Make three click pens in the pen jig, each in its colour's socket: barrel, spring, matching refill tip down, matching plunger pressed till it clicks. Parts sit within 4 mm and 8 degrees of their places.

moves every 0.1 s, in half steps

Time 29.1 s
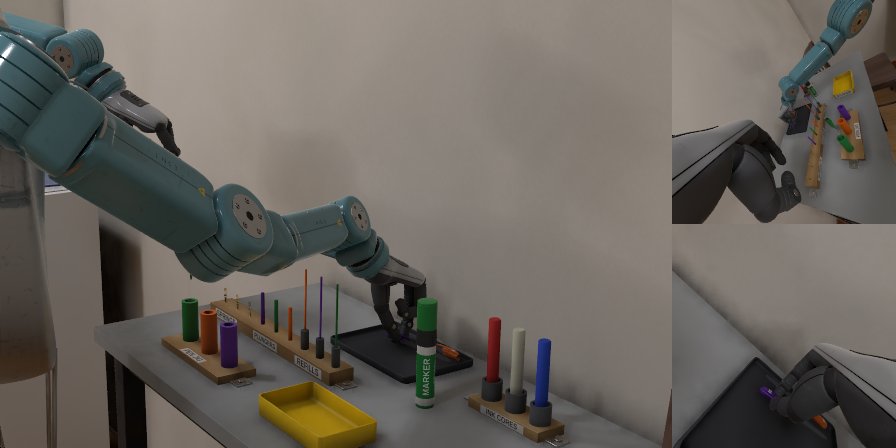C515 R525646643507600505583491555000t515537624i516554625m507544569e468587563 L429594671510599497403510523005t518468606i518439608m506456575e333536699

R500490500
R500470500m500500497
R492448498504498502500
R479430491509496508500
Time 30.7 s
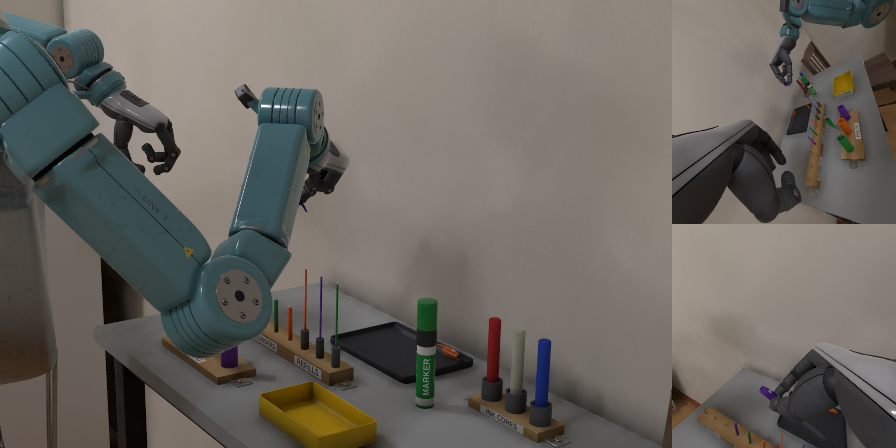C515 R487590625462577552578497562000t515538624i516554625m507544566e470598530 L429594671510599497403511523005t518468606i518439608m506456575e333536699

R458492466530500529500
R463506471530502529500
R465514474529504527500
R467520475529504527500
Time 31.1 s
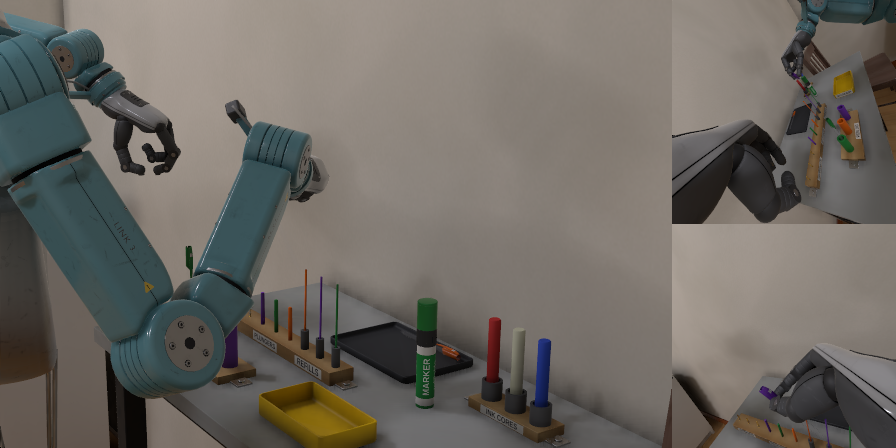C515 R479590620451558565580499560000t515538624i516554625m507544566e458606520 L429594671510599497403510523005t518468606i518439608m506456574e333536699

R468526477531504526500
R467530478531504526500
R468532479529504527500
R470532480529504527500
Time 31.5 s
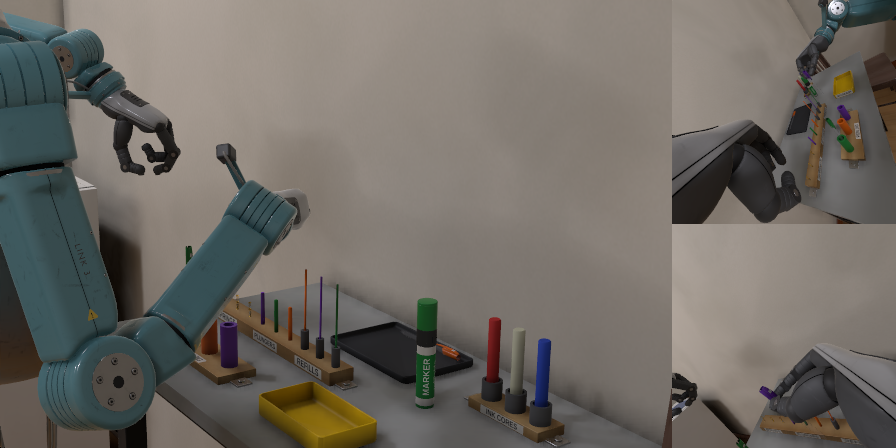C515 R472595615444529578581502558000t515538624i516554625m507544566e442612511 L429594671510599497403511523005t518468606i518439608m506456575e333536699

R471534482528504525500
R472534484528504525500
R478530485524504521500
R482524489518504515500
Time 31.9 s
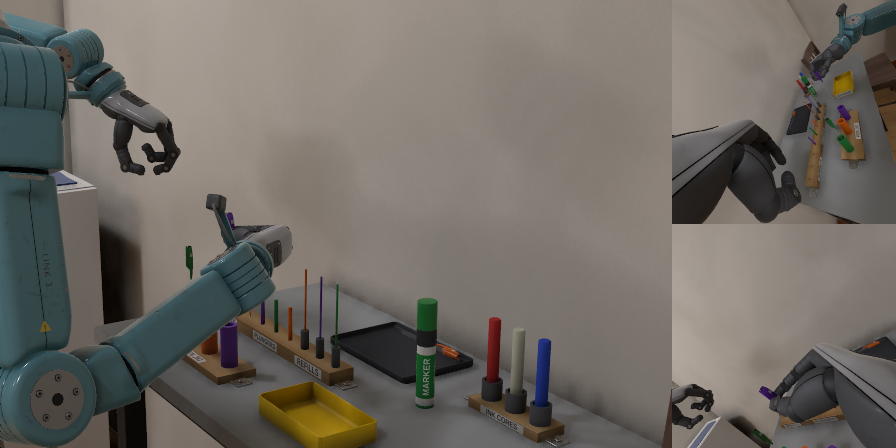C515 R467601612444505582583505556000t515538624i516554625m507544566e428614506 L429594671510599497403510523005t518468606i518439608m506456575e333536699

R490514494510502510500
R496506498
hold
hold
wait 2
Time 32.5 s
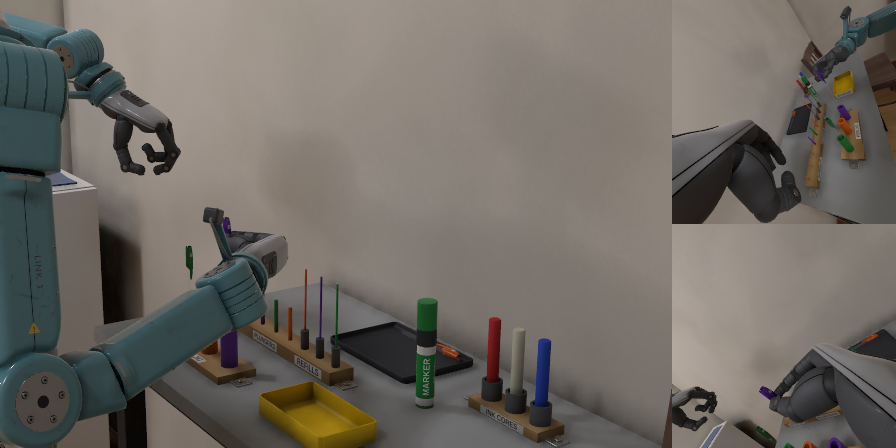C515 R466602611444501583583507556000t515538624i516554625m507544566e424614505 L429594671510599497403510523005t518468606i518439608m506456575e333536699

R498514501501500502500
R498528501499500503500
R500532500
R500528500t502507498i501494499m500500499
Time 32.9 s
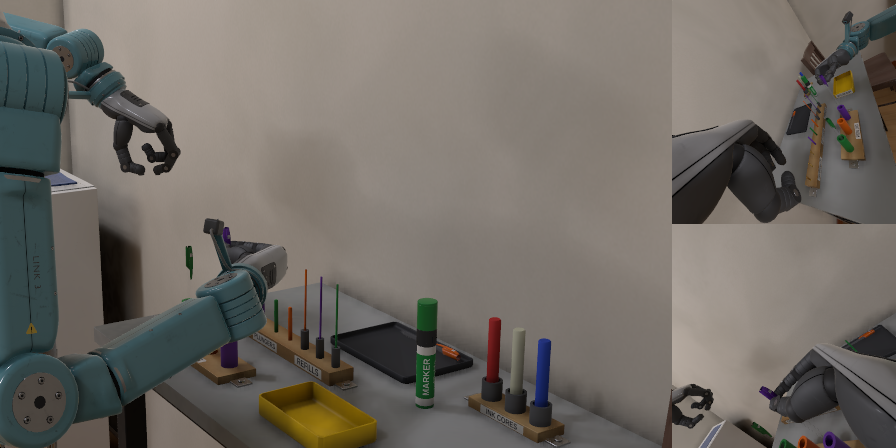C515 R466606611444500583583508556000t515538624i516554625m507544566e423614506 L429594671510599497403510523005t518468606i518439608m506456575e333536699

R500530500
R500532500
R500534500
R500534500
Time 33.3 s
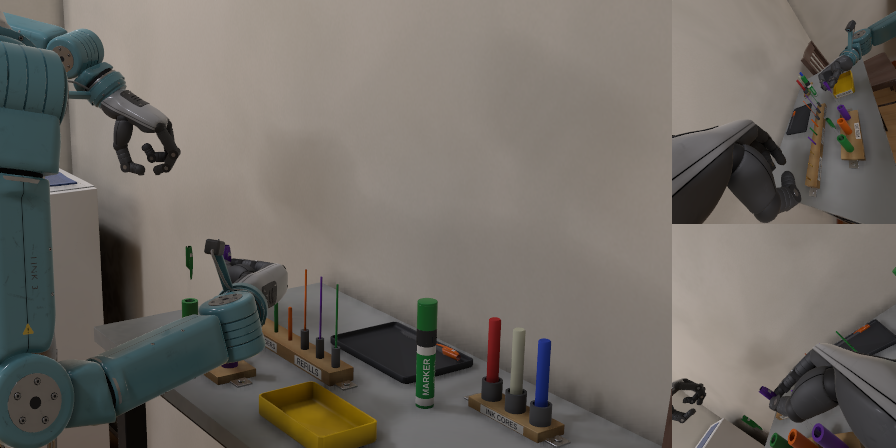C515 R466613611444500583583508556000t515538624i516554626m507544565e422614507 L429594671510599497403510523005t518468606i518439608m506456575e333536699

R500534500
R500530500
R500520500
hold
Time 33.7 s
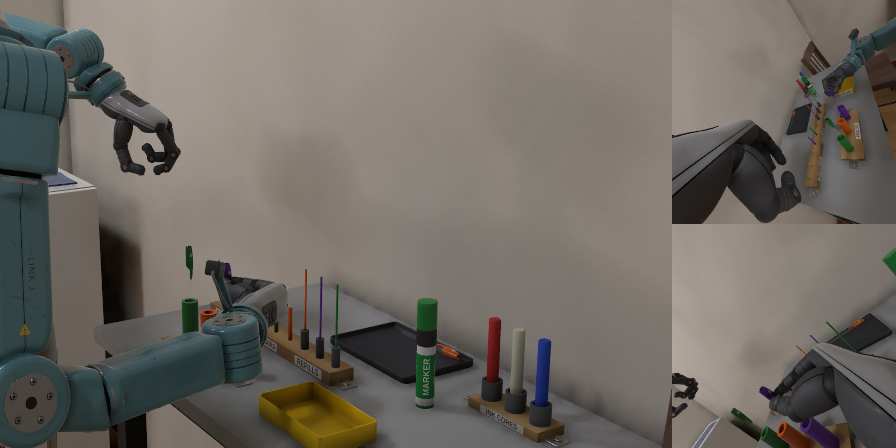C515 R466618611444500583583508556000t515538624i516554626m507544565e420615508 L429594671510599497403510523005t518468606i518439608m506456574e333536699

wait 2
R500500500t500503499i500497499
R500502500t501500500i500499500
Rt500499500i500501500
R502502499t500498500i500502500
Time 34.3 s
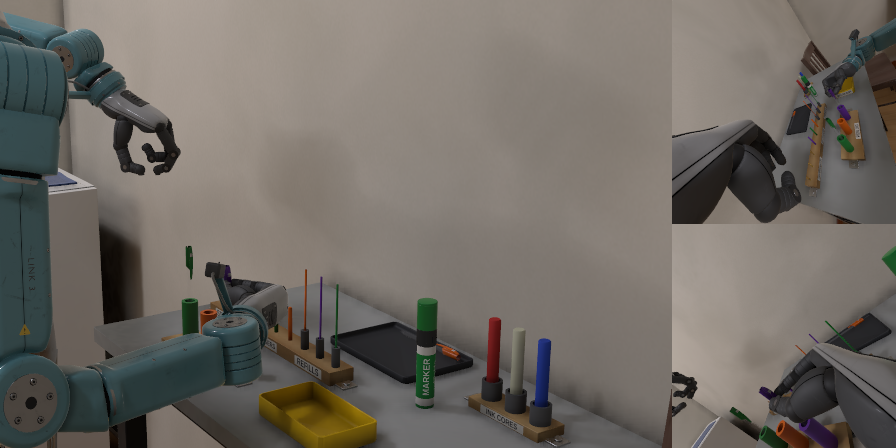C515 R466619611444500583583508556000t515537624i516555627m507544565e420615508 L429594671510599497403510523005t518468606i518439608m506456574e333536699

R513494490497502499500t500498500i500502500
R524484482493502495500t500498500i499507501
R536474486486504487500t500495500i498514500m500499504
R547470498477506481500t500496500i498512500m500500506
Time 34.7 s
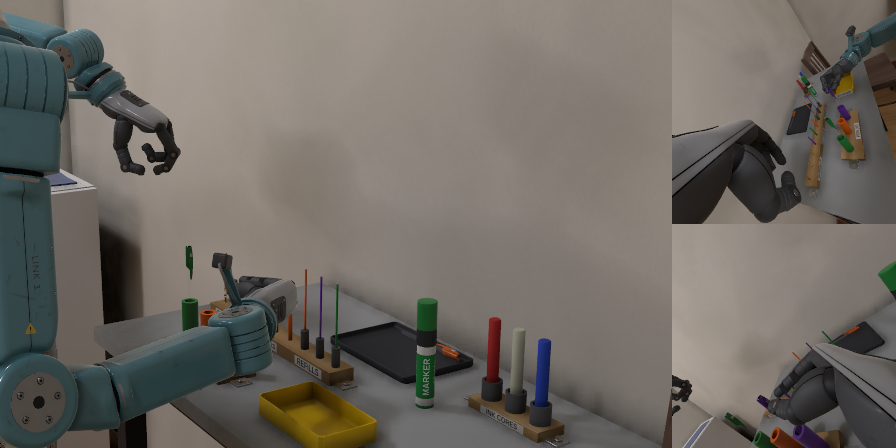C515 R470616609445507583584507554003t515533624i516558627m507544566e424614505 L429594671510599497403510523005t518468606i518439608m506456575e333536699

R552466507473508476500t500499500i500503498m500500506
R553466509470508476500t500502500m499500505
R556468509470506476500t500502500
R561472509472506475500
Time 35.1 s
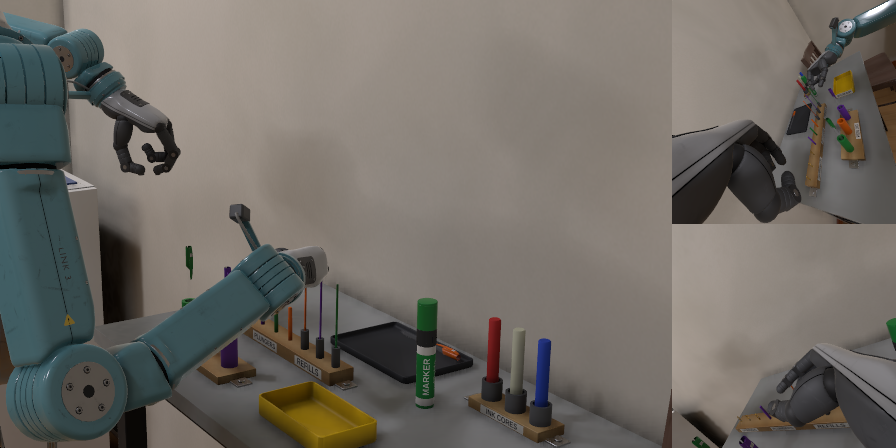C515 R481611611453533582587503549005t515533624i516562625m506543573e437612505 L429594671510599497403510523005t518468606i518439608m506456575e333536699

R564476512472504475500m500500501
R568484514472502475500m500500501
R573492518471498473500
R576500521471494473500
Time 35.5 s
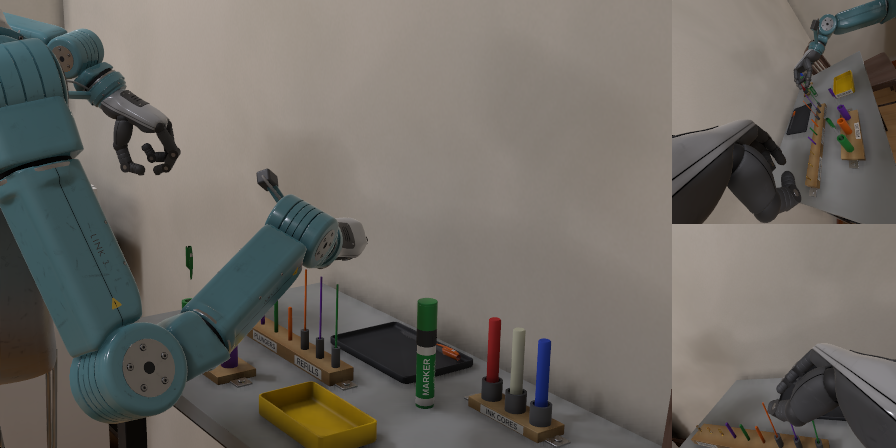C515 R496608613462556573588496548005t515533625i516561625m506543574e452608511 L429594671510599497403510523005t518468606i518439608m506456574e333536699

R579510522472494475500
R579520522472494475500
R575530522471496473500
R569536520471498473500
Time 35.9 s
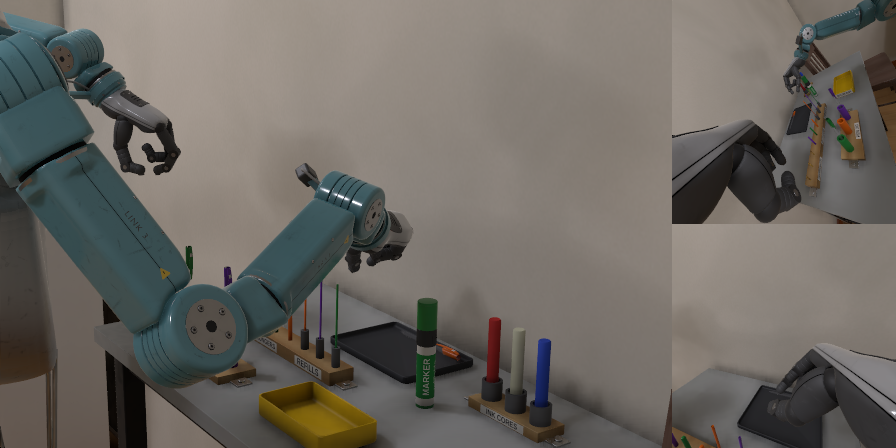C515 R512613618471576558584491553005t515533625i516561625m506543574e466602520 L429594671510599498403510523005t518468606i518439608m506456574e333536699

R564542519471500473500
R562546520471502473500
R558550520471504473500
R557552518472504472500
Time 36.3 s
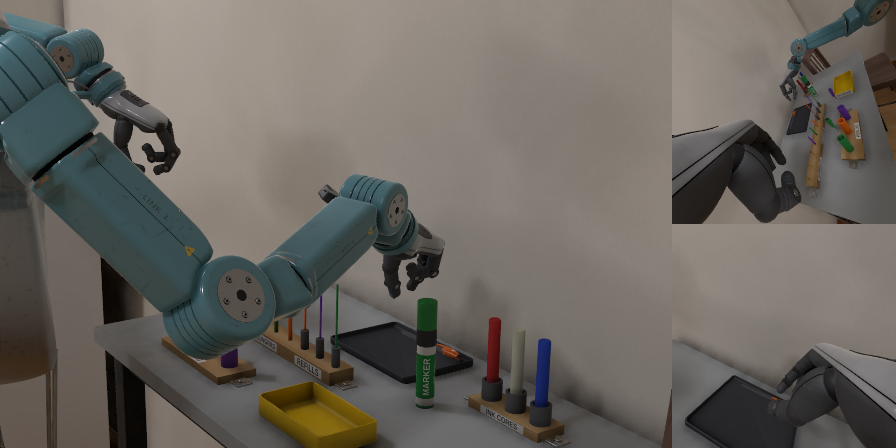C515 R524621621485589543582487555005t515533625i516561625m506543574e471597529 L429594671510599498403510523005t518468606i518439608m506456574e333536699

R554552518472504472500
R554554518472504472500
R549552518473506474500
R544550516475506477500
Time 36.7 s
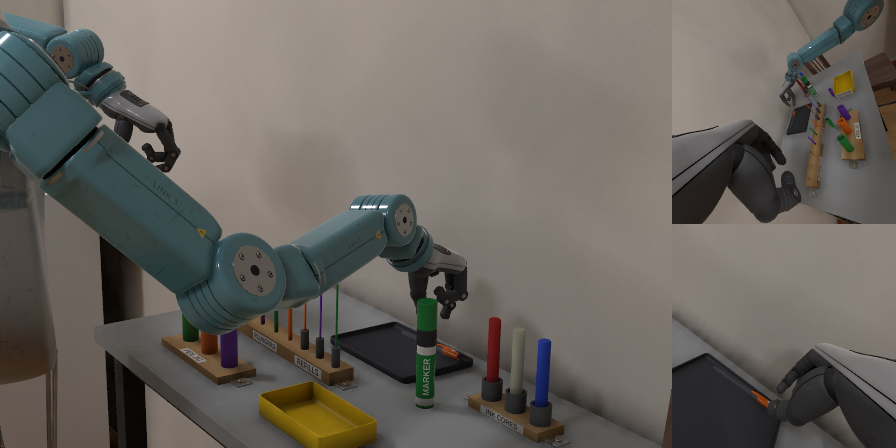C515 R538634624507597522581481556005t515533625i516561625m506543574e473594540 L429594671510599498403510523005t518468606i518439608m506456575e333536699

R532540512480504481500
R523528508488502486500
R512514505
R504506502498502497500
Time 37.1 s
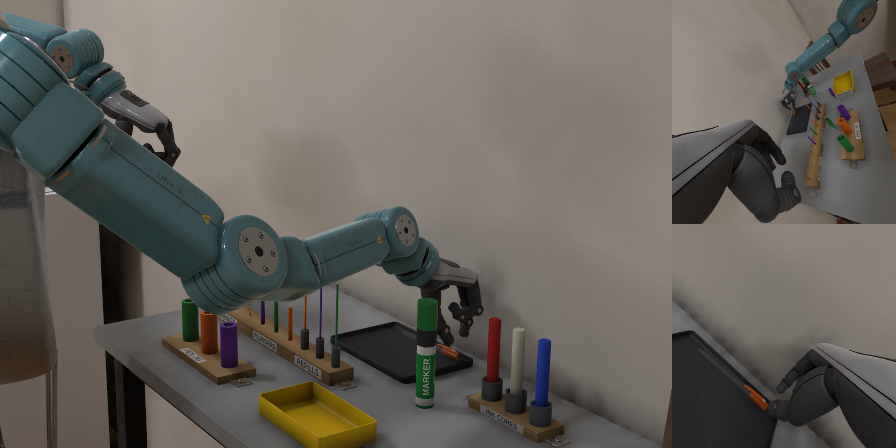C515 R543640625517598512580479557005t515533625i516561625m506543574e473592547 L429594671510599497403510523005t518468606i518439608m506456574e333536699

hold
hold
hold
R496508505
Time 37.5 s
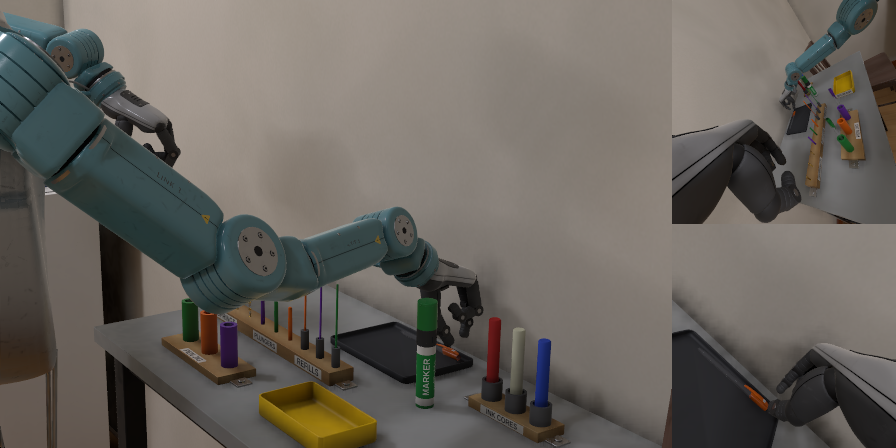C515 R543640626517598512580479556005t515533625i516561625m506543574e472592548 L429594671510599497403510523005t518468606i518439608m506456574e333536699

R491516512501500502500
R487522517
R488522516
R493520511500502500500
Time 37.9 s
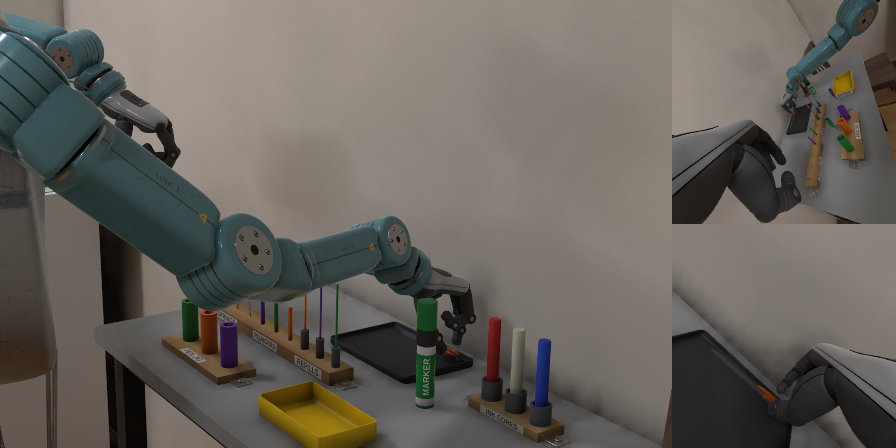C515 R541644628517598512580479556005t515533625i516561625m506543574e471592551 L429594671510599497403510523005t518468606i518439608m506456575e333536699

R497516506
hold
R500504500
hold
R500502500
hold
Rt500505500i500496500
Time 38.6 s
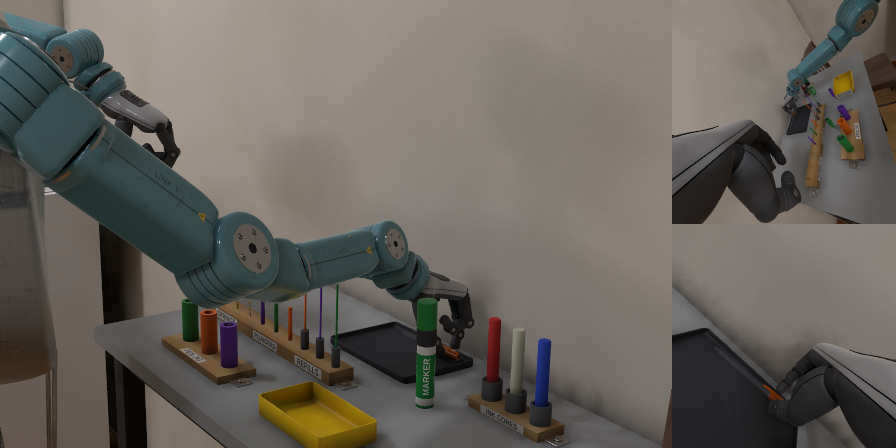C515 R541646629517598512581479555004t515533624i516561625m506543574e470592552 L429594671510599497403510523005t518468606i518439608m506456574e333536699

R500500500
R499500503t500505500i500495500
Rt500505500i500495500
Rt500505500i501494500
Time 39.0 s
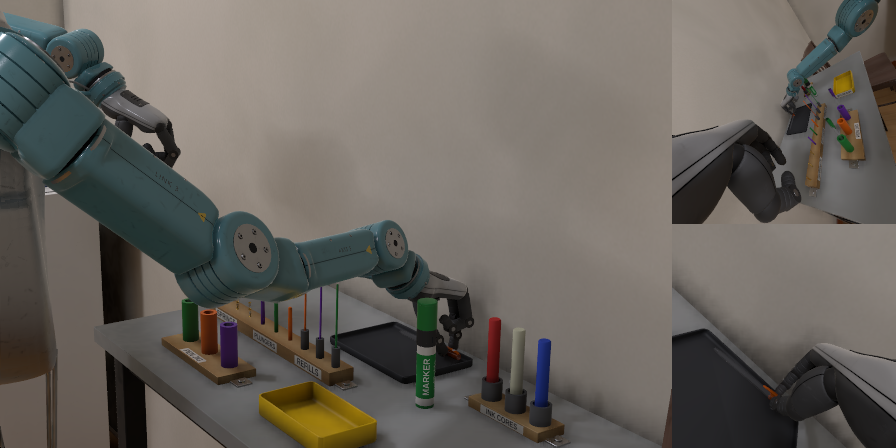C515 R541646630517598512581479555000t515539625i516558626m506543574e470592553 L429594671510599497403510523005t518468606i518439608m506456574e333536699

R498502501t500501500
R497502502t501503498i501494498
Rt501507497i501492497m500500497
hold
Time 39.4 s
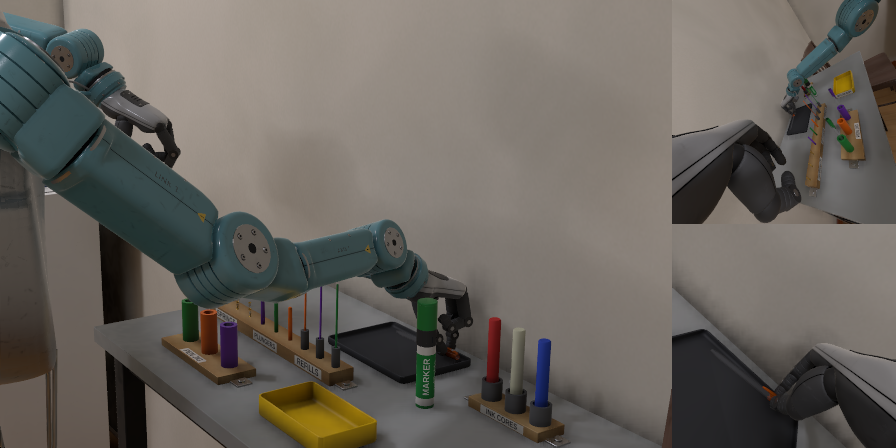C515 R540646630517598512581479555000t515539624i516556626m506543573e470592553 L429594671510599497403510523005t518468606i518439608m506456575e333536699

R500502500t500508498i501492498m500500497
Rm500500497
R500500500t501508498i501492497m500500497
R500494500t501507498m500500497
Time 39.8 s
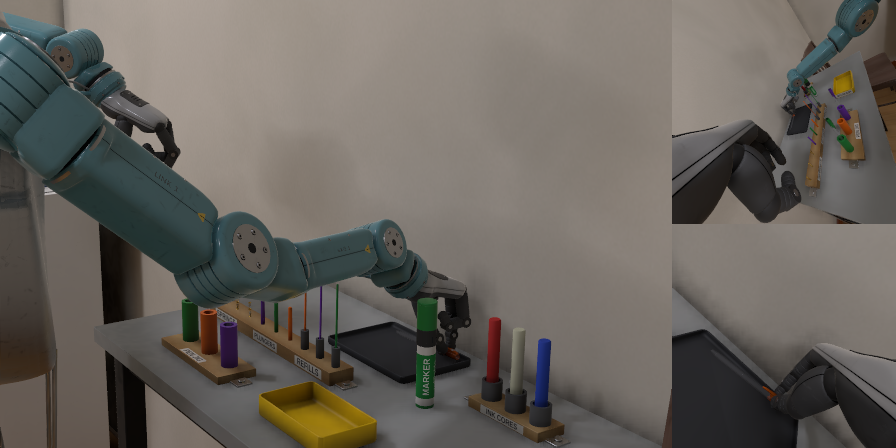C515 R540646630517598512581479555000t515540624i516556626m506543570e470592553 L429594671510599497403510523005t518468606i518439608m506456575e333536699

R499486498
R495476496t501508498m500500497
R491472492t501504499
R489472493m500501498
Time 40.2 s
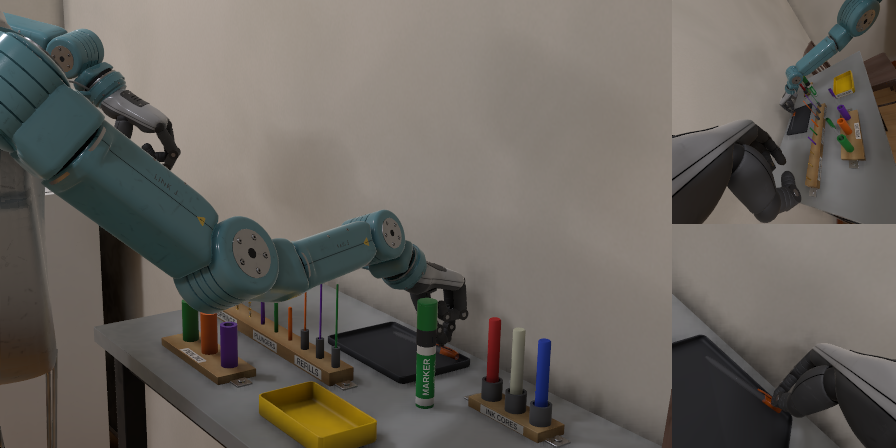C515 R539642629517598512581479555000t515543624i517552625m506544566e470593550 L429594671510599497403510523005t518468606i518439608m506456574e333536699

R490476494t501505498
R494486497m500501499
hold
hold
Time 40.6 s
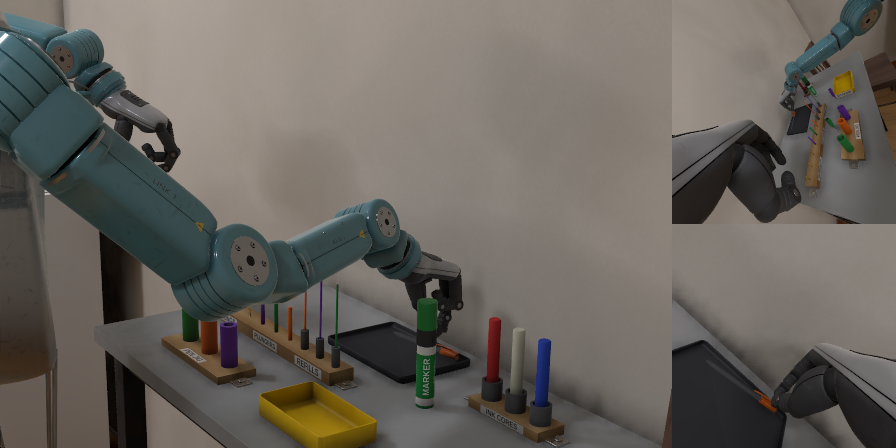C515 R538639628517598512581479555000t515542624i517553625m506545565e470594548 L429594671510599497403510523005t518468606i518439608m506456575e333536699

Rt501503499i501498499
Rm500499501
Rt501502499m500499502
Ri500498500m500499502
Rm500500502
R499500503
R492502514498496504500t501500500i500500499m500500502
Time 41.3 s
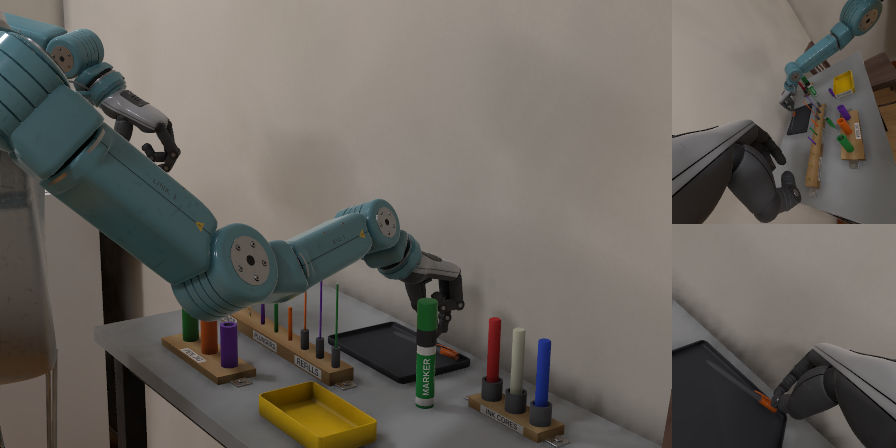C515 R537639629517598512581480556000t515541624i517553625m506544567e470594548 L429594671510599497403510523005t518468606i518439608m506456575e333536699

R484506528495494507500t500495500i499505500m500500505
R474510543493492508500t500492500i498507500m500500505
R467512551492492509500i499506501m500500505
R464512555491490512500m500500502
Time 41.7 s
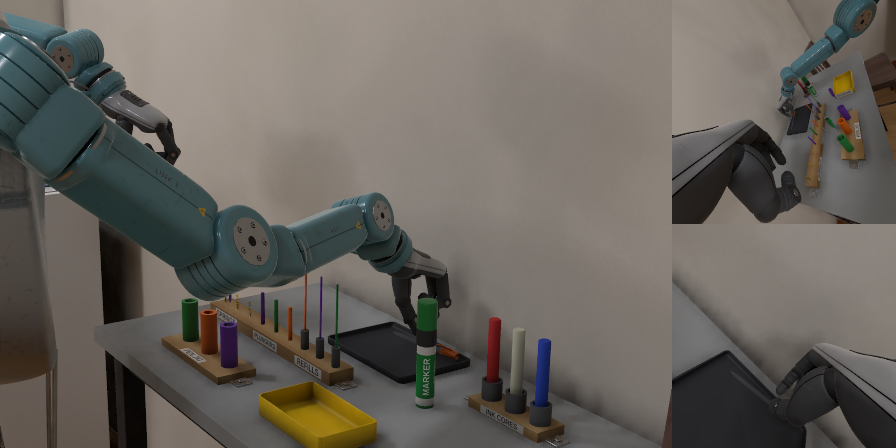C515 R531641637510599508578488561003t515534624i516560626m506544574e470591556 L429594671510599497403510523005t518468606i518439608m506456574e333536699

R465512552491490512500i500502500m500500501
R468516546492492509500
R473520538495494507500
R484520525498496504500t500499501e498470533
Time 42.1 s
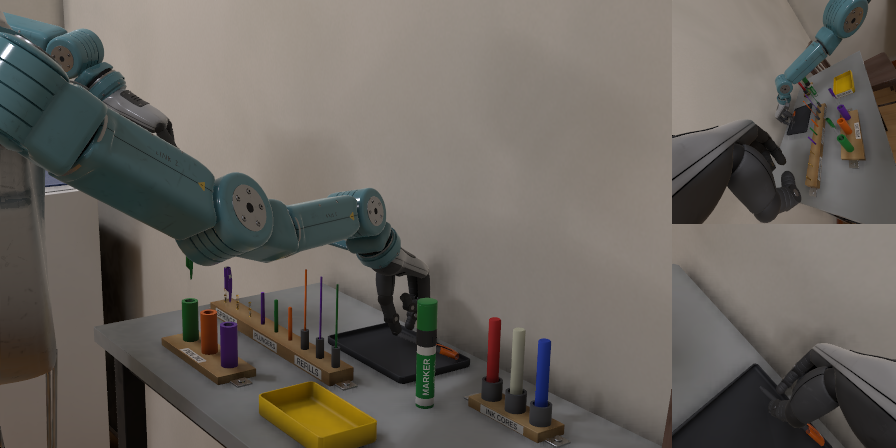C515 R526644645503600503576496565004t515533624i516561625m506544574e468584567 L429594671510599497403510523005t518468606i518439608m506456575e333536699

R494518510e503480517
R500512500
hold
hold
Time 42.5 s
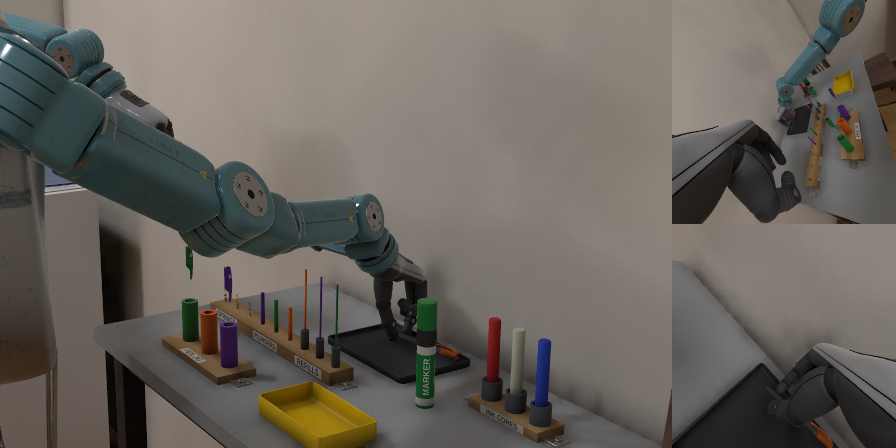C515 R525647647503600503575496566005t515532625i516561625m506544574e468582569 L429594671510599497403510523005t518468606i518439608m506456574e333536699

hold
hold
R502500499t500506500i500496500
R504500500
R504500500t500506499i500495500
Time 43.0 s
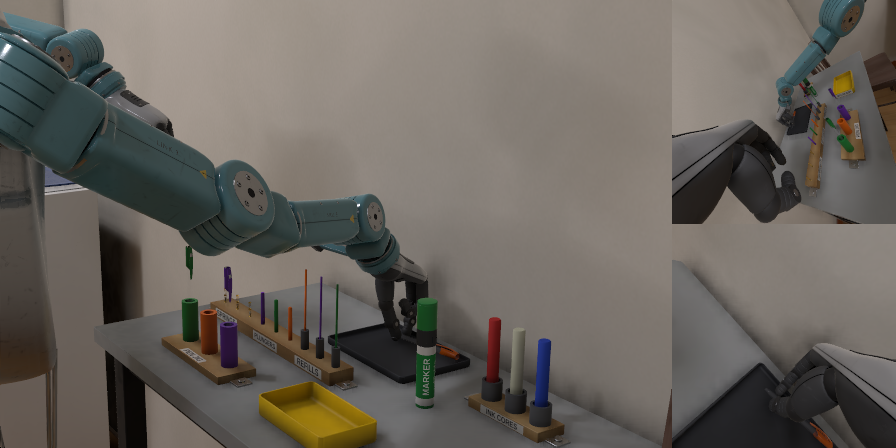C515 R525647646503600503575496566000t515537625i516557625m506544574e468581570 L429594671510599497403510523005t518468606i518439608m506456575e333536699

Rt500506499i500495500
R502500499t500505500i500495500e508494498
R501500497t501500500i500498500e510494494
R498500492498504501500t501502499i501496498m500500499e510506485
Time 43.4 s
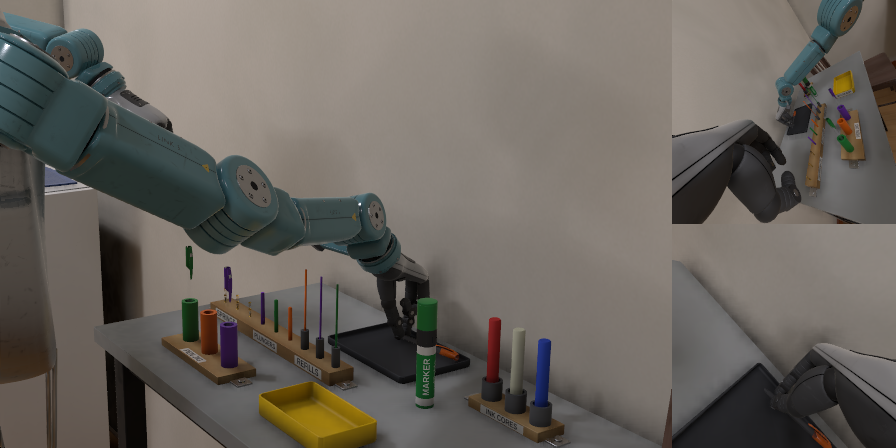C515 R525646646503600503575496566000t515540625i516555626m506544574e469580569 L429594671510599497403511523005t518468606i518439608m506456575e333536699

R490502490498506501500m500500497e507518475
R486502487500508500500t500506499i501495499e505522472
R485502486500510500500t500505499m500500497
R486502487500508500500m500500497
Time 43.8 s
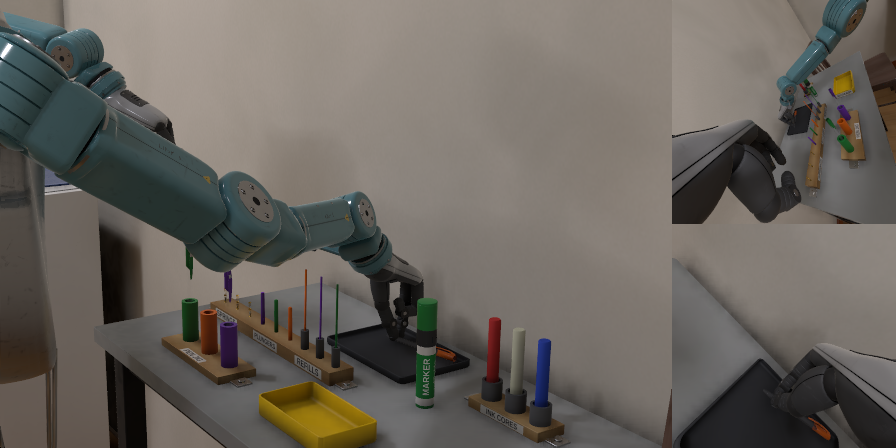C515 R523646644503600502579496561000t515542624i517553626m506544570e470584564 L429594671510599497403511523005t518468606i518439608m506456575e333536699

R487502489500506500500
R492504493500504500500
Ri500496498
R499504498i500497499
